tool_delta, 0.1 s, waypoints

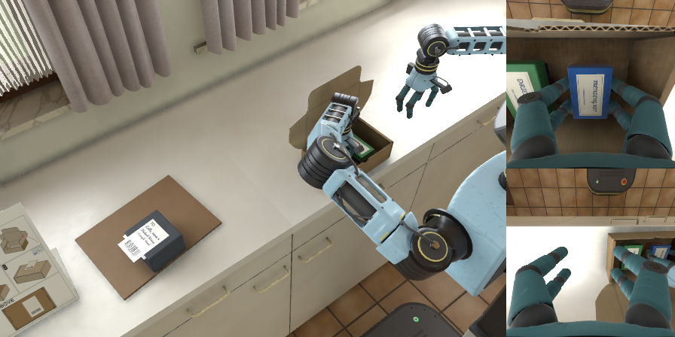R 430 928 1022, 0 100 0, -81 0 -58, 62, tips 19 -39 131, 19 39 131, -19 39 131, -19 -39 131. L 204 1077 950, -1 100 0, -80 0 -60, 49, tips 19 32 131, 19 -33 131, -19 -33 131, -19 33 131. Base. Camera 1119, -4 76 65, 100 5 0

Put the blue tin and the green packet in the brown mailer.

R500499500500500500501t500501500i500500500m500500500r500500500 L499500499500500498487t500501500i500499500m500499500r500501500 B500500500
